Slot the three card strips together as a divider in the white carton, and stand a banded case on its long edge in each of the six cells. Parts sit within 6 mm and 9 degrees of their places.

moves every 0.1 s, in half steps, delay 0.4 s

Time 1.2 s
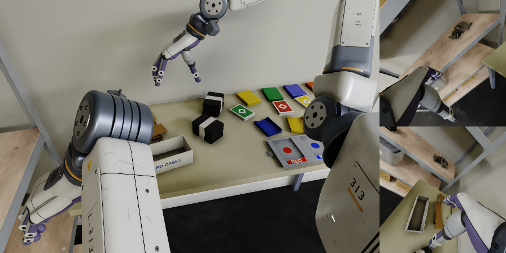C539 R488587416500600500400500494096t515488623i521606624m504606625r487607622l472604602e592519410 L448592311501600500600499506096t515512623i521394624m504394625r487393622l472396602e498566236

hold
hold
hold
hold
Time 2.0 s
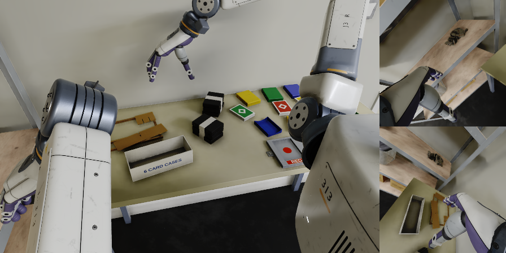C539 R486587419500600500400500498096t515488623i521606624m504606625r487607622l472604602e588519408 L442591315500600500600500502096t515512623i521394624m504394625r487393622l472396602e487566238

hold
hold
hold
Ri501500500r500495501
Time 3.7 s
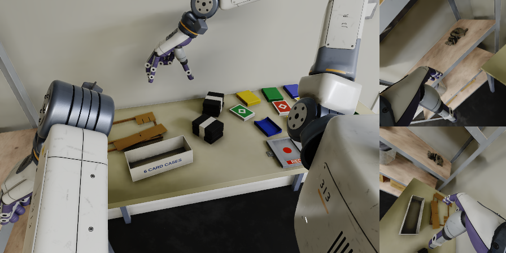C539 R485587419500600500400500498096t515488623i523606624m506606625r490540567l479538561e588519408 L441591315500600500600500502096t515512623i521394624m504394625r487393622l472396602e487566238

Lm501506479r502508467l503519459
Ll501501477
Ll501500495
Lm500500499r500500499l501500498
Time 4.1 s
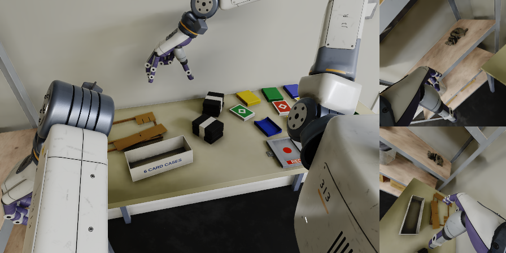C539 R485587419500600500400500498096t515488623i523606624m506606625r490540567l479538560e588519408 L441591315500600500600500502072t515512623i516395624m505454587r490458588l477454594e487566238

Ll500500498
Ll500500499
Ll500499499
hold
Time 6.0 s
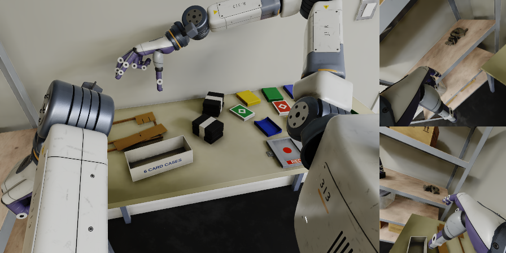C539 R461583408460583461410457503096t515488623i523606624m506606625r490540567l478539560e582540427 L441591315500600500600500502072t515512623i515395624m506456574r490460566l478461560e487566238

R424526503453526513500
R425542497453526503500e438618526
R427562485453524492500e432618515
R431580470455520481500e425618505
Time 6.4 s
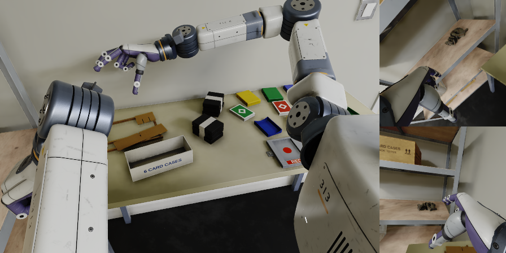C539 R446581407440560447421446528096t515488623i523606624m506606625r490540567l478539560e575559437 L441591315500600500600500502072t515512623i515395624m506456574r490460566l478461560e487566238

R433598446457512473500
R442598425462504466500
R453590421483498464500e423594476
R466562444515496466500e432570474
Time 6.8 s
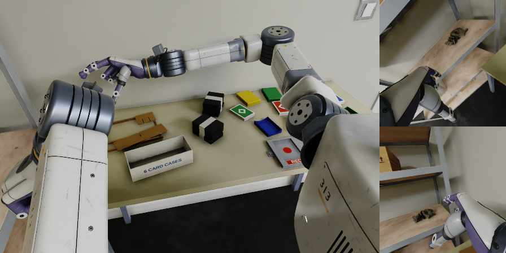C539 R432591405433544440426461554096t515488623i523606624m506606625r490540567l478539560e562580440 L442591315500600500600500502072t515512623i515395624m506456574r490460566l478461560e487566238

R482534476544492472500e447538479
R494514499558486477500e458514485
R503508505562480478500e464502489
R509506504558476477500e464504487
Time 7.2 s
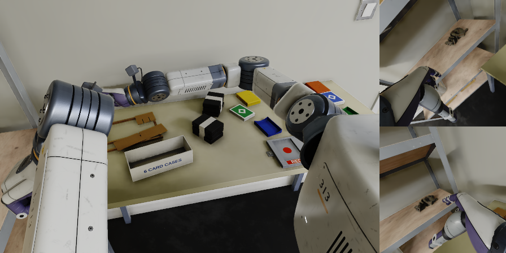C539 R423608392443550435420485558096t515488623i523606624m506606625r490540567l478539560e548599436 L441591315500600500600500502072t515512623i515395624m506456574r490460566l478461560e487566238

R515502499553472478500e466502487
R519500496549468477500e466500487
R524496495547466479500e466496487
R526494495543464480500e470496488
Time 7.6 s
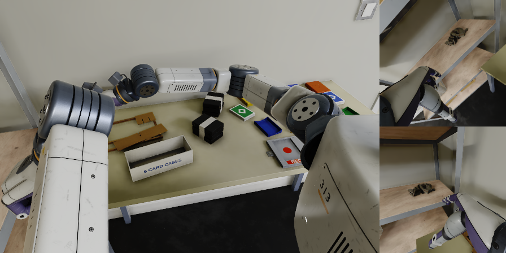C539 R424611392459579454412479542096t515488623i523606624m506606625r490540567l478539560e540601434 L441591315500600500600500502072t515512623i515395624m506456574r490460566l478461560e487566238

R528490493538464481500e472494488
R528490493532464482500e474494489
R526488493527466485500e476494489
R522488494525470489500
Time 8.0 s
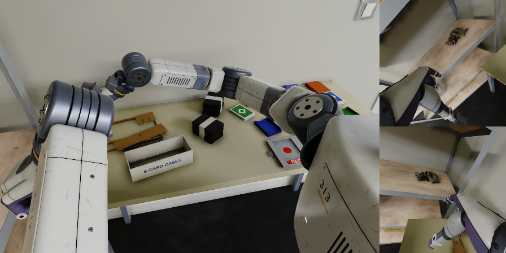C539 R429612392479594474403483516096t515488623i523606624m506606625r490540567l478539560e534600431 L441591315500600500600500502072t515512623i515395624m506456574r490460566l478461560e487566238

R519488496520474490500
R517490497516478491500
R515492497512482492500
R511494498509486496500
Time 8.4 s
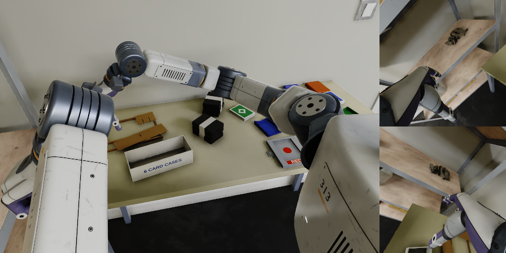C539 R434610391493599490401493491096t515488623i523606624m506606625r490540567l478539560e529599429 L441591315500600500600500502072t515512623i515395624m506456574r490460566l478461560e487566238

R506496499507492497500
R502498500502496498500
hold
hold
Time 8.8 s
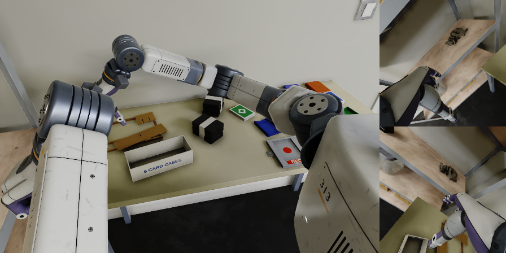C539 R437608391499600499402499478096t515488623i523606624m506606625r490540567l478539560e527598429 L441591315500600500600500502072t515512623i515395624m506456574r490460566l478461560e487566238

hold
hold
hold
hold
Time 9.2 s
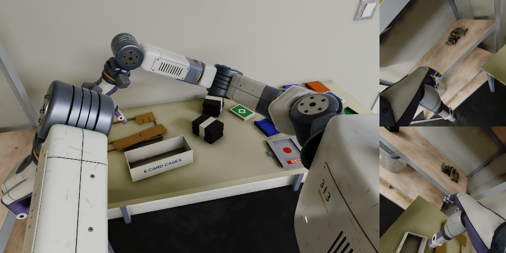C539 R437608391500600500403500476096t515488623i523606624m506606625r490540567l478539560e527598428 L441591315500600500600500502072t515512623i515395624m506456574r490460566l478461560e486566238

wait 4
R494508507t500511501i500485501m500488500 L499502504504500499500t500489502i500517502
R487518516500502500500 L498504508509498498500
R473538533500504500500t500513501i501487500m500488500 L495508513515494495500t500487501i500515501
R460552547500506500500t500510500i501496500m500490500 L494512519522492494500t500490500i500510500
R449566561500506500500t500505500i500496500m500495500 L493516525528492491500t500491500i500511500
R443574568500508500500t500504500m500495500 L492520529535492491500t500490500i500511500
R443578570500508500500t500507500i500495500r500501499l501500499 L492520529537490489500t500491500i500511500
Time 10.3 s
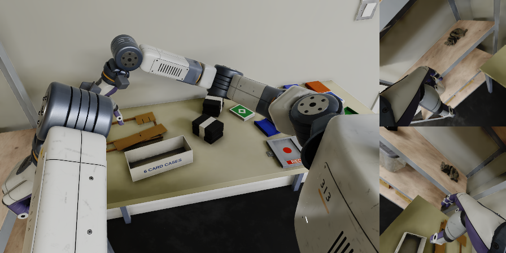C539 R435611394500600500403500477078t515499624i523590625m506594625r490540567l478539560e527598428 L441592317502600505600498504052t515501625i515411626m506456574r490460566l478461560e486567238

R443576570500508502500t500501500i500499500m501500500l501500500 L494520529537490489500t500491500i500513500
R443576570502506502500t500501500i500501500m501499500 L494520529537488489500t500491500i500513500
R441576570502508502500t500498500 L494520529537490489500t500491499i500507499
R441576568502508500500m500499500 L492522529536490491500t500490499i500505499
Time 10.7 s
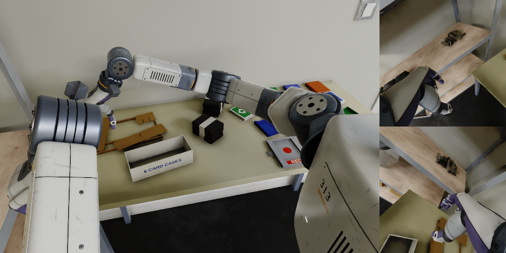C539 R425624406500600499402500482065t515506624i524586625m506587625r490540566l479539560e525602426 L440595323507596525599491508033t515489625i515424626m506456574r490460566l478461560e485574237

R444576564502508500500 L492520529535490491500t500489500i500502500
R454576554 L492520527533490490500t500498499i500504499
R467572540502504502500 L495516525528492491500t501489497i502514496m500500498r500500498l500500498e503536495
R481560523 L498514520522494494500t500497499i500503499m500501500r500500499l501500500e504528493
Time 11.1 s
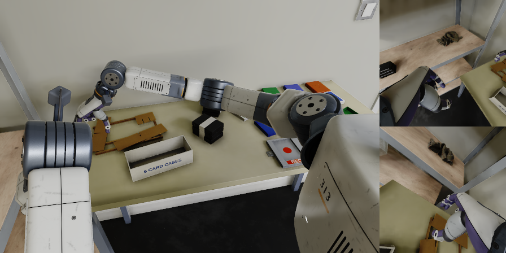C539 R415639420500600500401500486065t515507624i524587625m507587625r490540566l479539560e518606420 L439598329511587548598481512017t515478624i515436625m506456574r490460566l478461560e485583236

R492542509 L500508512515496497500t501486497i502510497m500500498r500500498l501500498
R498520502 L501504506t499502502i499492503m500500501r500500501l500500501
Lt500498500i500500501l500501500
Lt499505502i498491502l500500501
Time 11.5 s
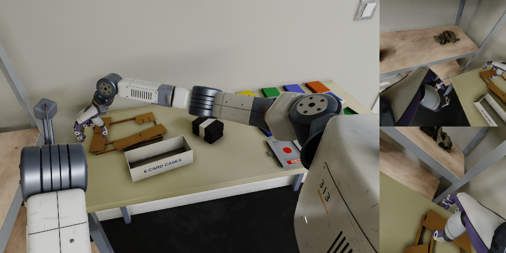C539 R408653428500600500401500489065t515507624i524587625m507587625r490540566l479539560e511608413 L438601335512576564596474513002t516468623i517446623m506456573r490460565l479461559e485590235

hold
hold
R500508498
R502516498
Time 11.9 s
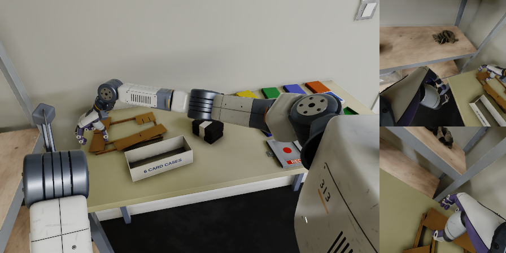C539 R408655428499600500401499489065t515507624i524587625m507587625r490540566l479539560e510609412 L438602335512573567595473513002t515466623i516442625m506456574r490460566l479461559e486592235

R502526498
R502528498
R500526498
R500520498
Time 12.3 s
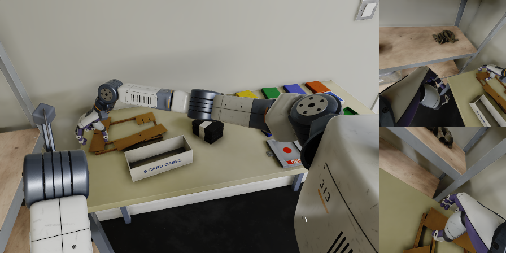C539 R408657428499600500401499489065t515507624i524587625m507587625r490540566l479539560e511609412 L438602335512574567595473513007t515469624i515438625m506456574r490460566l479461560e486592235

R500510500
hold
hold
R500500500t500505500i500495500m500495500
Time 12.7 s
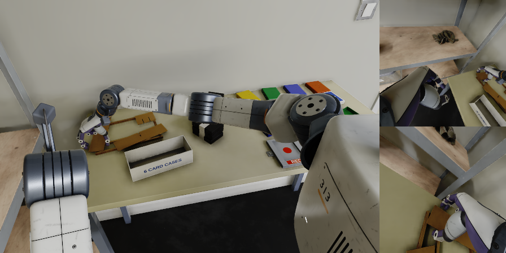C539 R408661428499600500401499489065t515507624i524587625m507587625r490540566l479539560e511611412 L438602335512574567595473513007t515469624i515438625m506456574r490460566l479461560e486592235

hold
Ri500495500m500495500
Rt500504500i500495500m500495500
Rt500504500i500495500m500495500
Rt500499500i500495500m500495500
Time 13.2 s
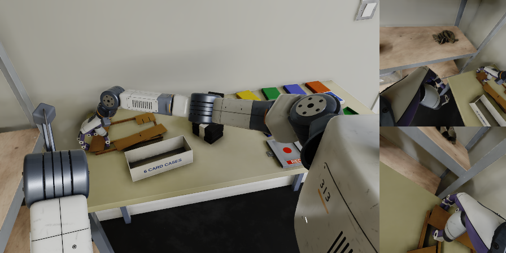C539 R408662428499600500401499489058t515510624i524583625m507583625r490540566l479539560e511611412 L438602335512574567595473513007t515469624i515438625m506456574r490460566l479461560e486592235

Rt500503500i500499500m500499500
Rt500509499i500498500m500498499r500500498l500500498
Rt501515499i500497500m500497499r500500497
Rt501513499m500495499l500500497
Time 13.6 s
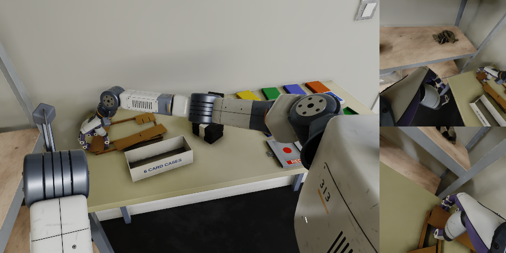C539 R408662428499600500401499489053t515511625i524579626m507579626r490540566l479539560e511611412 L438602335512574567595473513007t515469624i515438625m506456574r490460566l479461560e486592235

Rt501513499i499493499m499493499r500500497
Rt501512499r500500497l501501498
Rl501501498
Rr500500497l501501498
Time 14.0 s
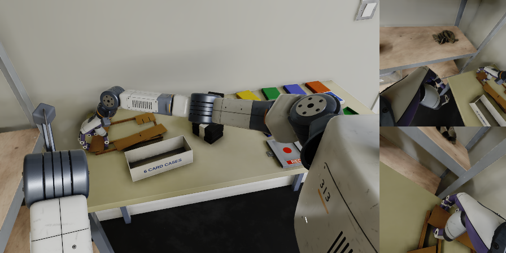C539 R408662428499600500401499489052t515513624i524580626m507580626r490540563l479540557e511611411 L438602335512574567595473513007t515469624i515438625m506456574r490460566l479461560e486592235

hold
Rr500501497l500500498
hold
Rr500501498l500500498
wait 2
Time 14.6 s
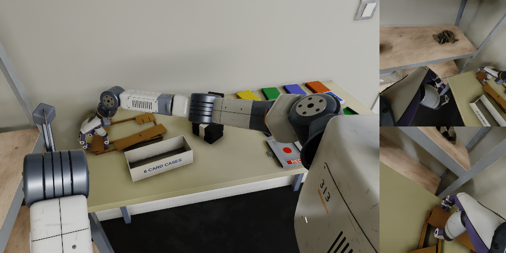C539 R408662428499600500401499489051t515513625i523579625m506579626r490541558l479541553e511611411 L438602335512574567595473513007t515469624i515438625m506456574r490460566l479461560e486592235

R500492500t500513498r500501499l500501499
R500478500 L500500502502500498500
R500456498 L499500506504498499500
R505440495502498502500r499501499 L498500508507496497500
R517438479506488509500 L498498512509496498500
R529446465511478516500 L499498514509496496500
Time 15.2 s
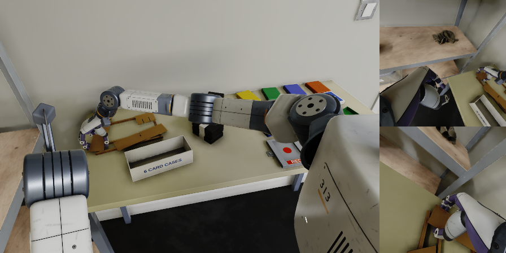C539 R408661428499600500401499489051t515513624i523579625m506579626r490542557l478541552e511611412 L438602335512574567595473513007t515469624i515438625m506456574r490460566l479461560e486592235

R540460453514472521500 L498500518511494496500
R541468451516470524500e574504550 L500500520513492495500
R539474449515470526500 L498500522515492495500
R537476450514470523500 L498498522517492495500
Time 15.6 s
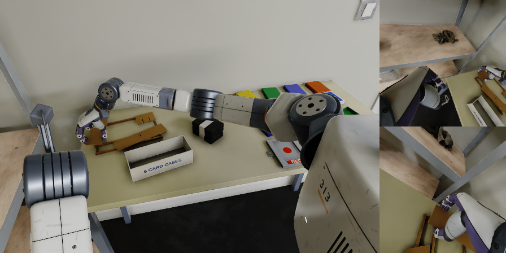C539 R409651426496600503401496485051t515513624i523579625m506579626r490543556l478542551e517610418 L438601337512570570595470513007t515469624i515438625m506456574r490460566l479461560e486593236

R536478452514470523500 L498500522517492495500
R536478454514470523500 L497500524517492495500
R537478457516472524500 L497500524517492495500
R537476457516472524500 L497500524517490495500
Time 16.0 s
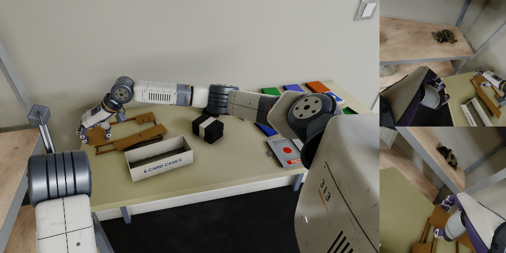C539 R416644417479597511408484465051t515513624i523579625m506579626r490543556l478542551e530611426 L437601341511563577593466515007t515469624i515438625m506456574r490460566l479461560e486596238

R535478456516470524500 L497500524518490493500
R535478456514470523500 L499498524515492495500
R535480458514470523500 L497500524515492495500
R535478458516472524500 L497500524517492495500
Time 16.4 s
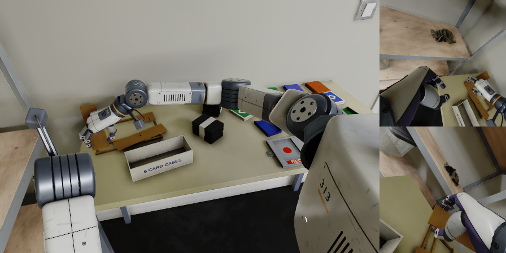C539 R422640408462591515419475447051t515513624i523579625m506579626r490543556l478542551e540608431 L437601346508554584591461516007t515469624i515438625m506456574r490460566l479461560e487600240

R535478458516472524500 L497500524518490493500
R535478458514472523500 L497500524518490493500e504514513
R535480458513470525500 L497500524517492495500
R533480458516470524500 L499500524515492495500
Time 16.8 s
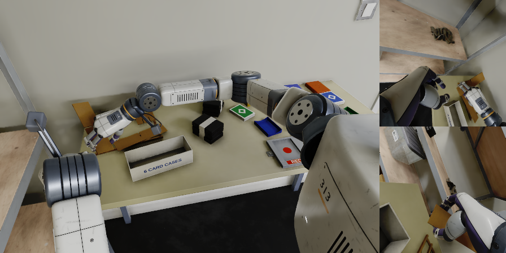C539 R429635400445582515436470429051t515513624i523579625m506579626r490543556l478542551e548604435 L436600351505545589588456517007t515469624i515438625m506456574r490460566l479461560e487603243

R535478456516470524500 L499500526515492495500e505514515
R535478456516472524500 L498500528515492495500e501502515
R535478456516472524500 L498504530513494496500e498490512
R536478454516470524500 L498504532509496498500e495480513
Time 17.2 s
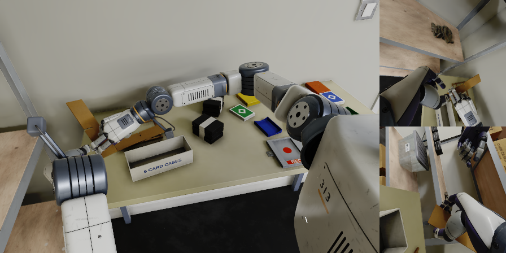C539 R435631391430571511456469416051t515513624i523579625m506579626r490543556l478542551e554598438 L436600356502534594586451516007t515469624i515438625m506456574r490460566l479461560e488606246

R533478458516472524500 L498506530504498499500e495478513
R530480461514474521500 L499506526502498498500e496478511
R522484470509480516500e510498502 L499504516e496482507
R514490480506488509500e506500501 L500502510e497486504
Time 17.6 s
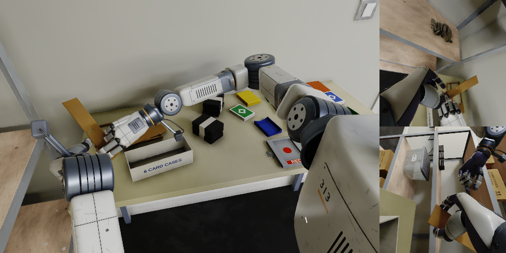C539 R441626383419558504477474406051t515513624i523579625m506579626r490543556l478542551e558594439 L435600361498525597583447515007t515469624i515438625m506456574r490460566l479461560e488605249

R506494491503494505500e502500500 Le498490500
hold
hold
hold
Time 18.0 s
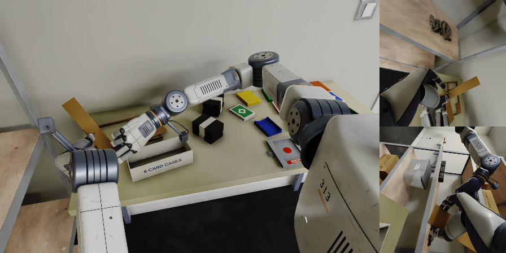C539 R446622375412548495494479402051t515513624i523579625m506579626r490543556l478542551e560593439 L435600366497523597583446515007t515469624i515438625m506456574r490460566l479461560e487601250

L499502506498502498500e499492504
Rt500512499m501493498 L497504514e496480509
L496506522498502498500e497476516
L497508524498502498500e499480516
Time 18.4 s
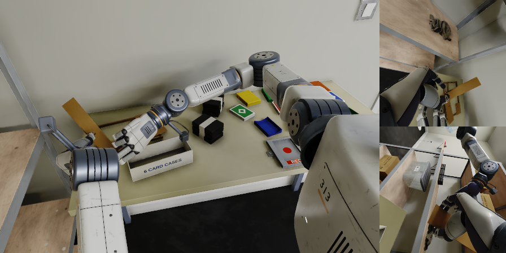C539 R446621375412547494496480402051t515513624i523579625m506579626r490543556l478542551e560593439 L435600366497524597583446515007t515469624i515438625m506456574r490460566l479461560e487601250

L498506522e499480516
L498504518e499484514
Le498486510
hold
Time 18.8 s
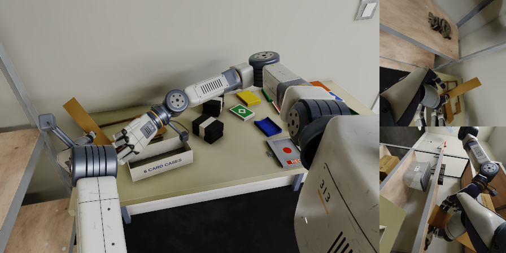C539 R446621375412547494496480402051t515512624i523579625m507579625r490543556l478542551e560593439 L434602369499525597582445515007t515469624i515438625m506456574r490460566l479461560e487597253

hold
hold
L500500498502498500500t500495500i500503500
L502500498e497490495
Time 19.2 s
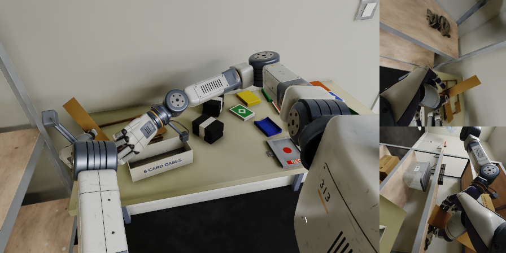C539 R446621375412547494496480402051t515512624i523579625m507579625r490543556l478542551e560593439 L434602372499525597582444515007t515469624i515438625m506456574r490460566l479461560e486595255

Lt500495500i500504500
Lt500496500i500504500
Lt500496500i500504500
Lt500496500i501504500
Lt500496500i501504500
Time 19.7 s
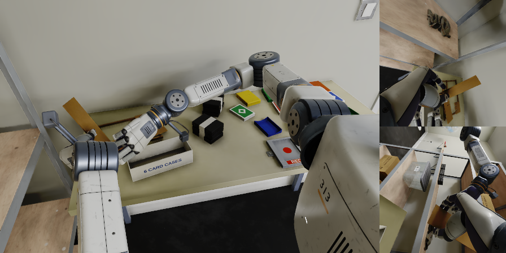C539 R446621375412547494496480402051t515512624i523579625m507579625r490543556l478542551e560593439 L434602372498524597582444515001t515465624i516440625m506456574r490460566l479461560e486593254

Lt500496500i501504500
Lt500498499i500502499
Rt500507500i500497500m500497500 Lt500495498i500505498m500500498r500499498l500500498
Rt500501500i500500501m500500501 L500498500m500500497r500500497e498490498
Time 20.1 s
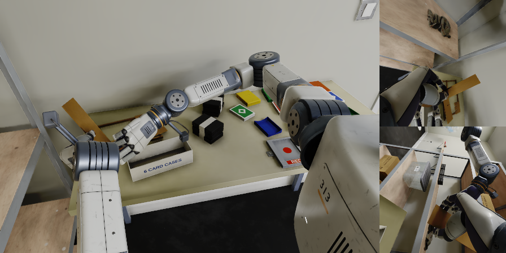C539 R446621375412547494496480402051t515512624i523579625m507579625r490543556l478542551e560593439 L435602372498524597582444515000t515461624i516444625m506456574r490460566l479461560e486593254

R500498500t500498500i500502500m500502500 Lt501493498i501506498m500500497l501500497e499488496
Rt500496500i500504500m500504500 Lm500500497r500500497
R504500501t500492500i500509499m500509499r500499502l500499501 L498502500m500500497r500500497l501499498
R512506500t500494500r501497503l500500503 L494506499m500500497l500500498e498488500
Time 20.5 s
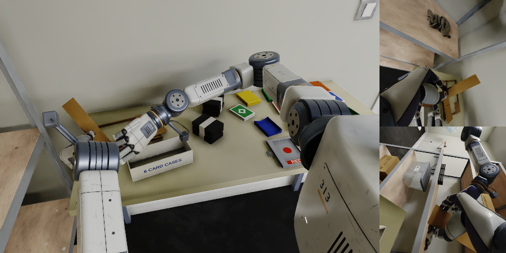C539 R446621375412547494496480402052t515512624i523579625m507579625r490543556l478542551e560593439 L435602372498524597582444515000t515460624i516445625m506456573r490460565l479461559e486593254

R518504502t500497500i500505500r500498506l500499503e518490504 L492508500e498484502
R522496502m499501500r500499504l501497504e522490502 L490506500m500500498r500499498l500499498e498486502
R522488502l501498505 L490506500e500492502
R522486500r500500502 L488504500e499492504
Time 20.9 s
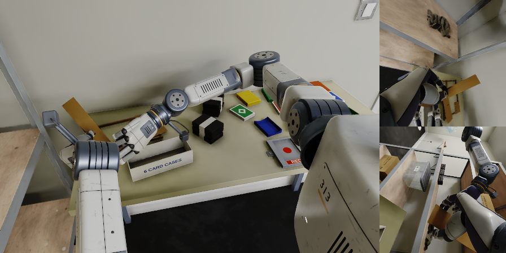C539 R447621375412547494496480402065t515506624i523586625m507586625r490542557l478541552e561592439 L434602372498524597582444515000t515459624i516445625m506456569r490460561l479460556e486591253

R520484500r500500502 L488506498e500496502
R516484501r500500502l500500502 L490506498e500494500
R512486502r500500502 L492504498e500492498
Rr500500502 Le500494498
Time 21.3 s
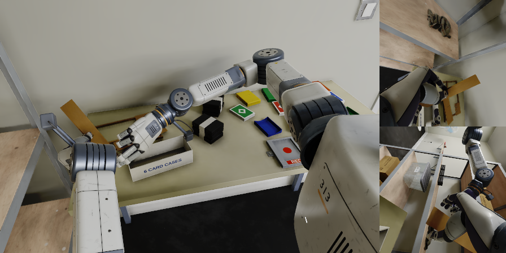C539 R451620375412547494496480402069t515504624i524589626m506588625r490540562l479539557e565592440 L432603372498524597582444515000t515459624i516445625m506456567r490459559l479459554e486589253

Rr500500502
hold
hold
B500500499
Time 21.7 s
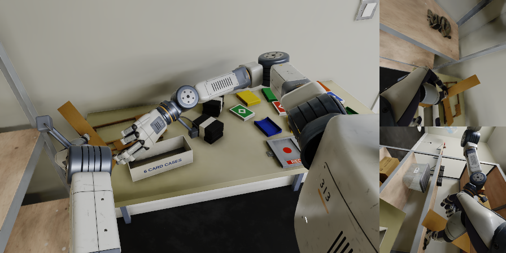C539 R454618375412547494496480402069t515505624i524589626m506588625r490540564l478539559e568594439 L431604371499524597582444515000t515459624i516445625m506456567r490459559l479459554e486588254

B498499491
B496499478
B493499462
B491498448
